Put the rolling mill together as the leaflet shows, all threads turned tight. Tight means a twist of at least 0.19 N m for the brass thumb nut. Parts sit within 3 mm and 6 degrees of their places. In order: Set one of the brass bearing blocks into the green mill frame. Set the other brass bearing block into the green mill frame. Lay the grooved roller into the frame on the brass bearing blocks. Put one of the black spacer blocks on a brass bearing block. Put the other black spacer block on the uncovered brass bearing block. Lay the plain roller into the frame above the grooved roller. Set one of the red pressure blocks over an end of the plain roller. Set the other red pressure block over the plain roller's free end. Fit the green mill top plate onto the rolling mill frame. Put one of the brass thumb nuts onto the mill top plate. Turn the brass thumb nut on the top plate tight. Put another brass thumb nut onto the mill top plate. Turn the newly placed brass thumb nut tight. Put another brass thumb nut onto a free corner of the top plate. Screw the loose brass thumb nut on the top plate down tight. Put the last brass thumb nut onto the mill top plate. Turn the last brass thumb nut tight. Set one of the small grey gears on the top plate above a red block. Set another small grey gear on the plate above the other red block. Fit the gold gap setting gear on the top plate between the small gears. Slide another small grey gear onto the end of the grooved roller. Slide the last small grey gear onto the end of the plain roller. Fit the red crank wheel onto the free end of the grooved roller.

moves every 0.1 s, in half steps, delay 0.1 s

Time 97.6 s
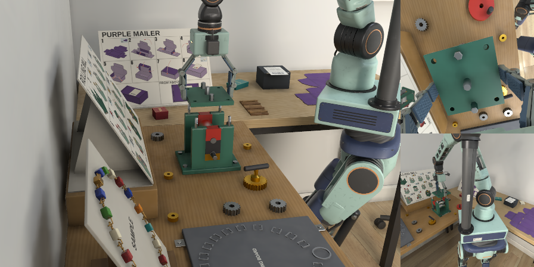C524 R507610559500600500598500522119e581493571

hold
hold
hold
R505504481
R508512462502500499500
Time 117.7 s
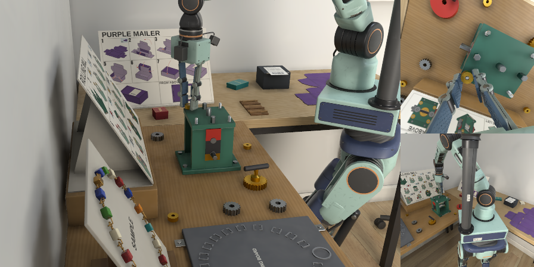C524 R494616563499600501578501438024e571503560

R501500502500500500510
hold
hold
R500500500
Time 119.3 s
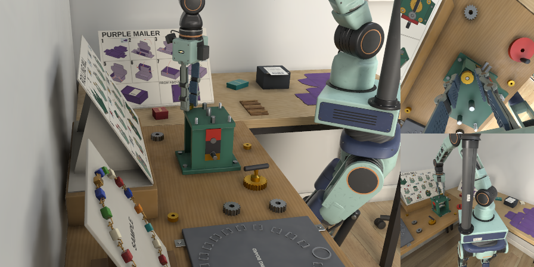C524 R494616563500600500541500591034e569499574

R498502501500390500500
R500500500500392500500
R500500500500392500500e495502519
R500500500500390500500
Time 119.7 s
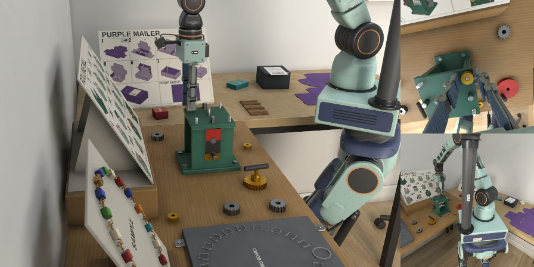C524 R494616563500600500461500592034e567499580

R500500500500390500500
R500500500500392500500
R500500500500394500500
R500500500502392499500
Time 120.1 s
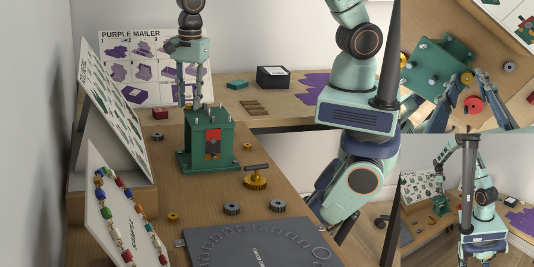C524 R494616563501600500406501533034e566500585

R500500500502392499500
R500500500500392500500
R500500500500394500500
R500500500500392500500
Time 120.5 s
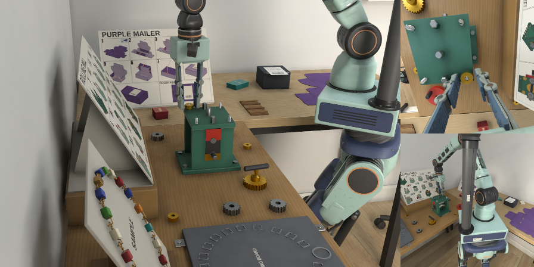C524 R494616563501600501411501454034e564501591

R499502498500390500500
R500502500500400500500
R500500500500412500500e496502517
R500500500500448500500
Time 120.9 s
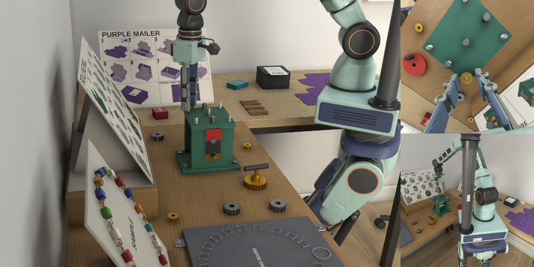C524 R494616563500600501470501404034e562502596

R502500499500482500500
hold
R500500500500500500484
hold
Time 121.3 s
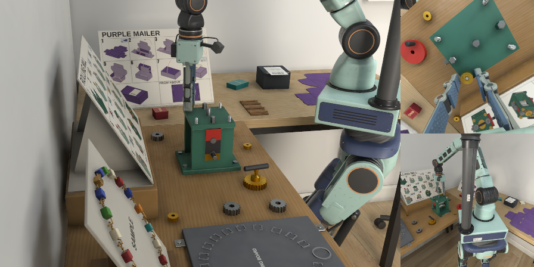C524 R494616563500600501486501401034e562502597

hold
hold
hold
hold
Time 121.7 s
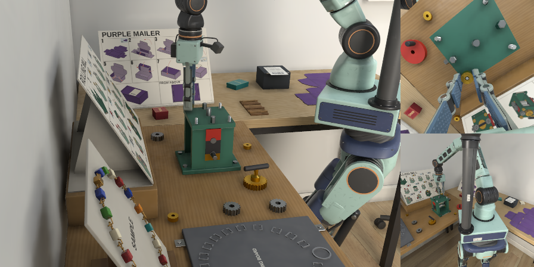C524 R494616563500600501486501401024e562502597

R500500500500508500500
R500500500500540500500
R500500500500576500500
R499500498500596500500
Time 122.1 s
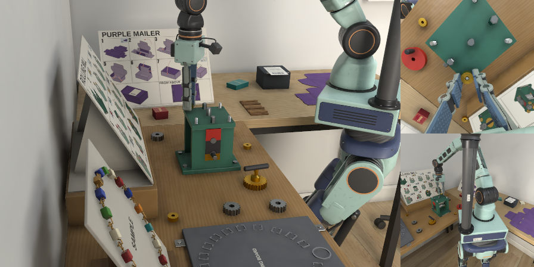C524 R494616563500600501465501406024e562502596

R499500498498602501500
R499500498498606501500
R499498498500608500500
R499498498500608500500
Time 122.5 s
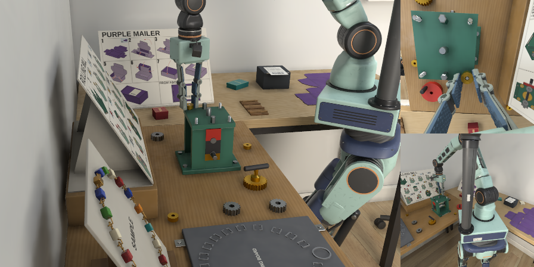C524 R494616563501600500409501459024e564501591

R499498498500608500500
R499498498500608500500
R499498498500608500500
R499498498500608500500
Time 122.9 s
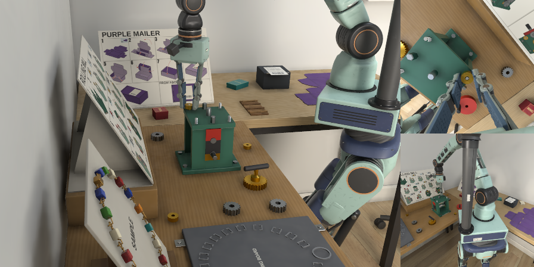C524 R494616563501600500408501538024e565500586

R499500498498610501500e511498469
R499500498498610501500
R497500499500608500500
R497500499500608500500
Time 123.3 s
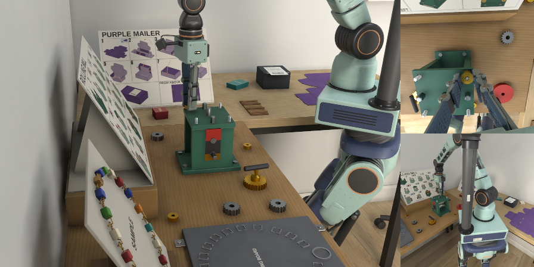C524 R494616563500600499466501594024e567499580

R497500499500608500500
R497500499500608500500
R497500499500608500500
R498500501500608500500
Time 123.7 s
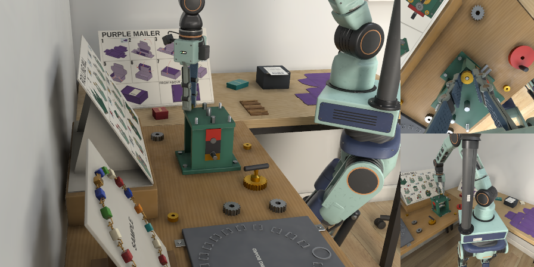C524 R494616563500600499546500589024e568500575

R498500501500608500500
R498500501500610500500
R500500500500608500500
R500500500500608500500e507506465
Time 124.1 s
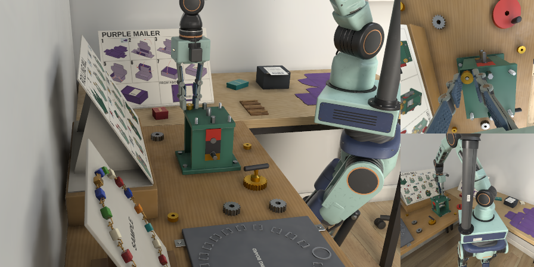C524 R494616563500600500596500527024e570500569

R500500500500606500500
R500500500500600500500
R500500500502590499500
R500500500502554499500
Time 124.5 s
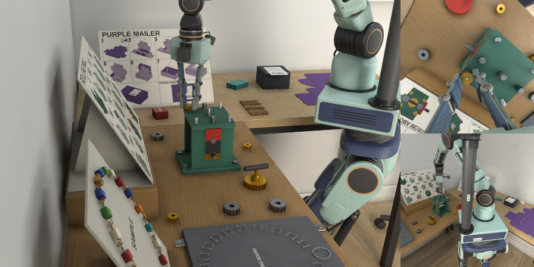C524 R494616563499600500587501451024e571502563

R500500500500518500500
hold
hold
R500500500500500500510
hold
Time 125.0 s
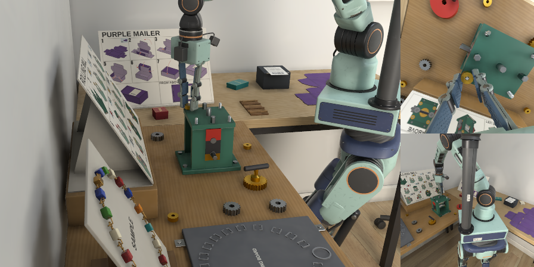C524 R494616563499600501578501438024e571503560

hold
hold
R500500500500478500500
R500500500500440500500
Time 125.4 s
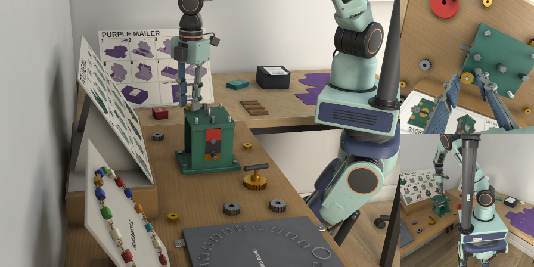C524 R494616563499600501578501438034e571503560

R500500500500412500500
R501500502500400500500
R501500502500396500500
R500498500500392500500
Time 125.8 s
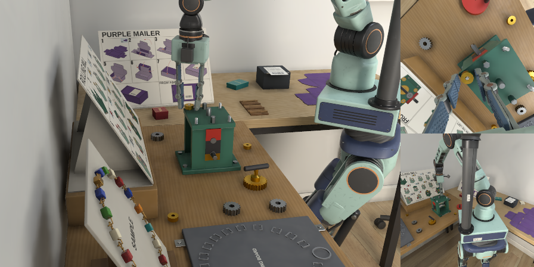C524 R494616563499600500600501492034e570501565

R500498500500392500500
R500500500500394500500
R500500500500392500500
R498500501500392500500
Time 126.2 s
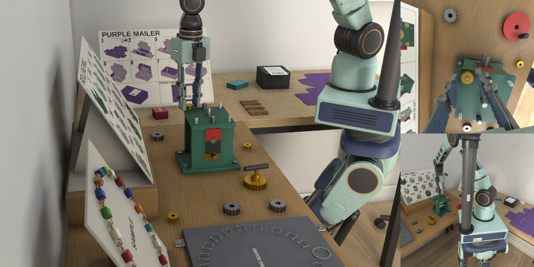C524 R494616563500600500574500568034e569500572

R498500501498394501500
R500500500500392500500e496500521
R500500500500392500500
R499500498500392500500
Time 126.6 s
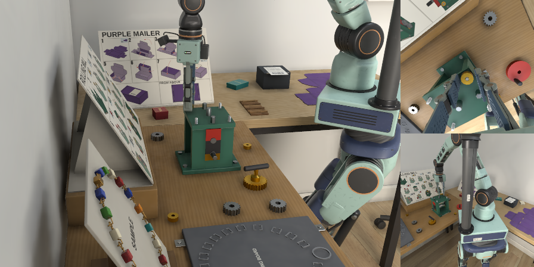C524 R494616563500600499500501600034e568499578

R500500500500392500500
R500500500500392500500
R500500500500392500500
R500500500500392500500
